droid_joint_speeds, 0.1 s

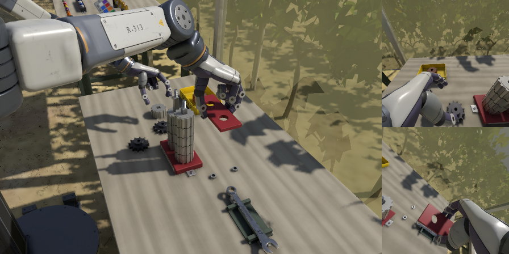R joints 115 73 -121 111 63 -57 44, 552 -392 302, 0 -14 -99, 100 0 0, 45, tips 15 16 124, 24 76 126, 6 76 125, -10 43 56, -22 41 51. L joints 37 29 -68 106 7 -60 102, 534 -4 116, 14 -55 -83, -97 -26 0, 72, tips 15 -3 124, 24 -90 126, 6 -90 125, -10 -40 66, -22 -40 59. Torso joints 764. Base. Camera 274 -877 677, 32 73 -61, 92 -40 1

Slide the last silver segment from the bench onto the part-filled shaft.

[-0.01, 0.00, -0.01, 0.00, -0.02, 0.02, 0.01, 0.69, 0.000, 0.000, 0.000, 0.000, 0.000, 0.000, 0.000, 0.000, 0.000, 0.000, 0.000, 0.000, 0.000, 0.000, 0.000, -0.20, 0.55, 0.06, -0.06, 0.01, 0.66, -0.01, 0.25, 0.000, 0.000, 0.000, 0.000, 0.000, 0.000, 0.000, 0.000, 0.000, 0.000, 0.000, 0.000, 0.000, 0.000, 0.000, 0.007, 0.000, 0.000, 0.00]
